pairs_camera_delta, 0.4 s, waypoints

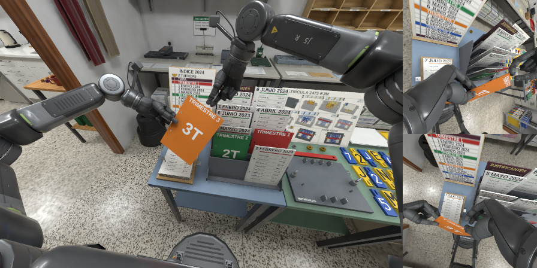R 31 -109 446, -55 81 20, 25 -6 97, 6, tips 14 37 124, 24 59 125, 6 58 125, -10 42 57, -22 41 51. L -91 -48 485, 79 58 -20, -27 4 -96, 0, tips 14 -38 124, 24 -49 125, 6 -51 124, -10 -40 61, -21 -40 55. Base. Head 8 45. Camera 599, 0 -70 -71

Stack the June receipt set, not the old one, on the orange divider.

R: position x=+65 y=-40 z=+16 rotation rx=+6.8 ry=+1.5 rz=-6.7 grip=+7 thumb thumb_x=+0 thumb_y=-5 thumb_z=+0 index index_x=+0 index_y=+3 index_z=+0 middle middle_x=+0 middle_y=+3 middle_z=+1 ring ring_x=+0 ring_y=-2 ring_z=+8 little little_x=+0 little_y=-1 little_z=+6 | L: position x=-24 y=+31 z=+32 rotation rx=-10.0 ry=-4.6 rz=-3.7 thumb thumb_x=+3 thumb_y=-17 thumb_z=-7 index index_x=-2 index_y=+9 index_z=-4 middle middle_x=-1 middle_y=+6 middle_z=-3 ring ring_x=+0 ring_y=-1 ring_z=-3 little little_x=+0 little_y=-1 little_z=-3 | base forward=+0 left=+0 turn_left=+0.0
